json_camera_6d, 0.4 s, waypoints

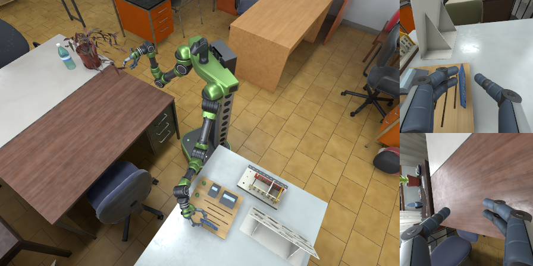R -584 -540 1834, -66 59 46, 48 -14 87, 60, tips 0 -39 145, 12 38 146, -12 38 146. L 18 546 1405, 76 61 22, -54 79 -29, 29, tips 0 24 145, 12 -22 146, -12 -23 146. Base. Camera 2386, -1 -55 -84
{"right": {"position": [-0.584, -0.540, 1.834], "rotation": [-0.579, -0.794, 0.187, 0.478, -0.145, 0.866], "gripper": 0.060, "thumb": [0.000, -0.039, 0.145], "index": [0.012, 0.038, 0.146], "middle": [-0.012, 0.038, 0.146]}, "left": {"position": [0.018, 0.546, 1.405], "rotation": [0.350, -0.105, -0.931, -0.543, 0.787, -0.293], "gripper": 0.029, "thumb": [0.000, 0.024, 0.145], "index": [0.012, -0.022, 0.146], "middle": [-0.012, -0.023, 0.146]}, "base": [0.000, 0.000, 0.000]}

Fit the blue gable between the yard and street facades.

{"right": {"position": [-0.584, -0.540, 1.833], "rotation": [-0.579, -0.794, 0.187, 0.478, -0.145, 0.866], "gripper": 0.059, "thumb": [0.000, -0.039, 0.145], "index": [0.012, 0.038, 0.146], "middle": [-0.012, 0.038, 0.146]}, "left": {"position": [0.023, 0.553, 1.422], "rotation": [0.413, -0.194, -0.890, -0.325, 0.881, -0.343], "gripper": 0.029, "thumb": [0.000, 0.023, 0.145], "index": [0.012, -0.023, 0.146], "middle": [-0.012, -0.023, 0.146]}, "base": [0.000, 0.000, 0.000]}
